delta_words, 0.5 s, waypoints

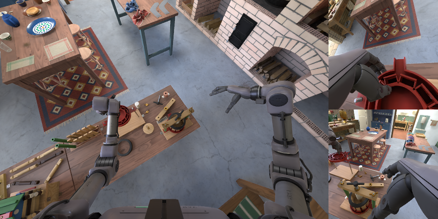R 292 523 245, -42 87 -25, -51 0 86, 96, tips 15 -12 123, 26 105 124, 5 106 125, -16 106 122, -40 102 103. L -380 746 273, 22 97 -12, 87 -25 -42, 28, tips 16 -28 124, 23 -71 125, 5 -71 125, -12 -43 55, -28 -40 51. Base. Head 0 69. Camera 981, 0 93 36, 100 0 0

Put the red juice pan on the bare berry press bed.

R right 0t500500500 L down 99 tipaway 0 close 15t504463482i498519495m500519492r500500500l500501501 B500500500
